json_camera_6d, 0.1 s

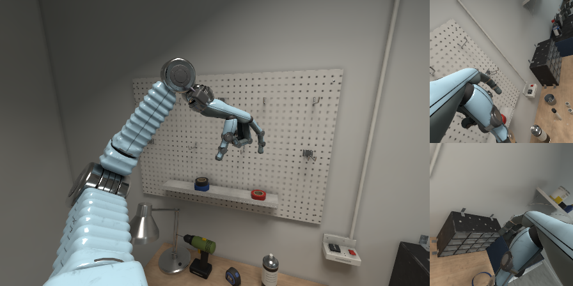R 516 165 265, 0 98 22, 89 -10 45, 108, tips 16 23 126, 25 155 127, 7 155 127, -11 156 122, -28 156 103. L 71 23 485, 0 98 22, -89 10 -45, 73, tips 16 -23 127, 17 -155 127, 7 -69 84, -10 -64 76, -21 -61 71. Camera 1709, 0 -97 -22
{"right": {"position": [0.516, 0.165, 0.265], "rotation": [-0.457, -0.197, 0.867, 0.889, -0.101, 0.446], "gripper": 0.108, "thumb": [0.016, 0.023, 0.126], "index": [0.025, 0.155, 0.127], "middle": [0.007, 0.155, 0.127], "ring": [-0.011, 0.156, 0.122], "little": [-0.028, 0.156, 0.103]}, "left": {"position": [0.071, 0.023, 0.485], "rotation": [0.458, 0.198, -0.867, -0.889, 0.101, -0.446], "gripper": 0.073, "thumb": [0.016, -0.023, 0.127], "index": [0.017, -0.155, 0.127], "middle": [0.007, -0.069, 0.084], "ring": [-0.010, -0.064, 0.076], "little": [-0.021, -0.061, 0.071]}}

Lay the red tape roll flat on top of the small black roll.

{"right": {"position": [0.516, 0.165, 0.266], "rotation": [-0.457, -0.198, 0.867, 0.889, -0.102, 0.446], "gripper": 0.108, "thumb": [0.016, 0.023, 0.126], "index": [0.025, 0.155, 0.127], "middle": [0.007, 0.155, 0.127], "ring": [-0.011, 0.156, 0.122], "little": [-0.028, 0.156, 0.103]}, "left": {"position": [0.071, 0.023, 0.486], "rotation": [0.457, 0.198, -0.867, -0.889, 0.101, -0.446], "gripper": 0.070, "thumb": [0.016, -0.022, 0.125], "index": [0.017, -0.155, 0.127], "middle": [0.007, -0.069, 0.082], "ring": [-0.009, -0.063, 0.073], "little": [-0.020, -0.060, 0.064]}}
